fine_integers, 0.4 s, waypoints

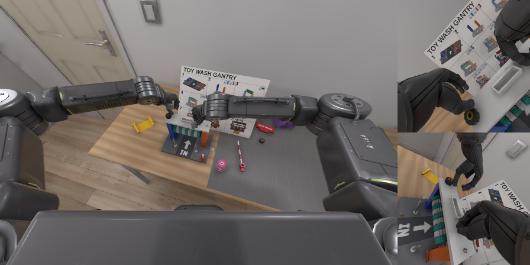R 475 3 168, 0 0 -100, 88 48 0, 0, tips 13 37 104, 20 42 104, 5 41 104, -8 36 47, -18 35 43. L 543 119 176, 0 0 -100, -92 40 0, 23, tips 16 -23 104, 20 -58 105, 6 -59 105, -9 -36 47, -19 -35 43. Base. Head 0 56. Camera 120 0 626, 55 0 -83, 1 -100 0
47503,284,16844,15951,27046,36,0,1254,3655,10365,1979,4187,10449,474,4108,10436,-845,3591,4722,-1837,3544,4274,54263,11869,17570,-17222,26252,-18,2270,1617,-2335,10377,2044,-5845,10540,582,-5885,10506,-895,-3576,4712,-1863,-3536,4254,0,0,0,52,9848

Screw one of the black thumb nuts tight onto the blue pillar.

47688,227,15791,15967,27009,-12,0,1373,4719,10029,1903,3872,10336,450,3691,10216,-891,3543,4688,-1796,3497,4312,53378,12071,17301,-18789,25142,105,3585,1266,-1002,10497,2042,-5852,10538,580,-5892,10503,-913,-3597,4711,-1832,-3537,4244,0,24,2,57,9848
